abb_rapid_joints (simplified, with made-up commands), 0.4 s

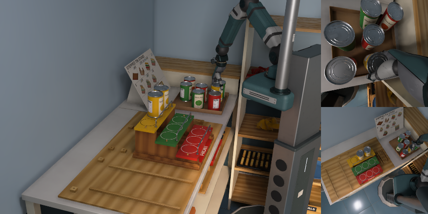R joints 15 47 105 28 1, 490 -97 113, -58 16 -80, 77 -21 -60, 83, tips 18 34 126, 24 131 110, 4 134 117. Torso joints 805. Base. Camera -896 1641 969, 68 -61 -41, -67 -75 1
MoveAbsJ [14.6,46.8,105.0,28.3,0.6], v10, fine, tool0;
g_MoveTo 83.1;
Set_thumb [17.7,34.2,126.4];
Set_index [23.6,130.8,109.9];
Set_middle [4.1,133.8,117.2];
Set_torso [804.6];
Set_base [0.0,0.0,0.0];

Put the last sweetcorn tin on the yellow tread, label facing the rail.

MoveAbsJ [13.8,35.3,107.6,36.9,1.4], v300, fine, tool0;
g_MoveTo 68.4;
Set_thumb [19.9,60.1,117.6];
Set_index [23.0,122.1,115.9];
Set_middle [4.0,133.9,117.3];
